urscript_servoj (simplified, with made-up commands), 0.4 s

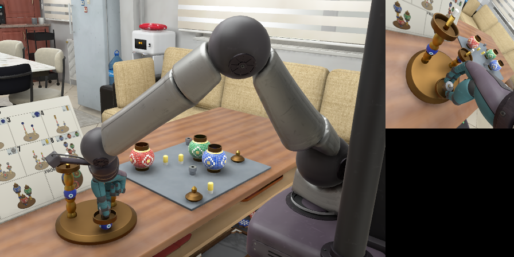R joints -73 45 -40 96 -14 45 97, 489 263 74, 0 0 -100, 72 -69 0, 16, tips 8 31 123, 25 61 125, 7 64 125, -10 41 57, -22 41 52. Torso joints 595. Base. Camera -220 772 566, 61 -73 -31, -76 -65 2
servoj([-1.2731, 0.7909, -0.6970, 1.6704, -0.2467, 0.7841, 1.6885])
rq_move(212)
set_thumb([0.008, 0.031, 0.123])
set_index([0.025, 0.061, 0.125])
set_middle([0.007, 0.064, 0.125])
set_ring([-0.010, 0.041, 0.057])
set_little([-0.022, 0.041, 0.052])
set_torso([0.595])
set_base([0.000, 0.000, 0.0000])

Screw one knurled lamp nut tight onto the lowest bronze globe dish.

servoj([-1.2712, 0.7959, -0.6975, 1.6595, -0.2325, 0.8067, 1.7048])
rq_move(252)
set_thumb([0.016, 0.042, 0.120])
set_index([0.024, 0.055, 0.123])
set_middle([0.006, 0.058, 0.123])
set_ring([-0.010, 0.042, 0.056])
set_little([-0.022, 0.042, 0.050])
